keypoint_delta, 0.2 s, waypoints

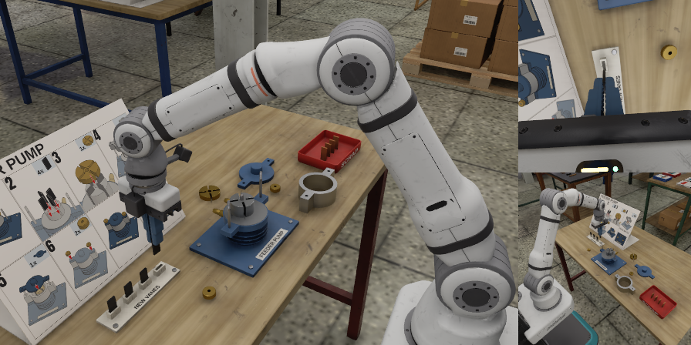R -195 625 737, 0 100 0, 82 0 -57, 3. Camera 725, 0 55 84, 100 0 0

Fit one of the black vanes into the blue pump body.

R511443509506500500496500501
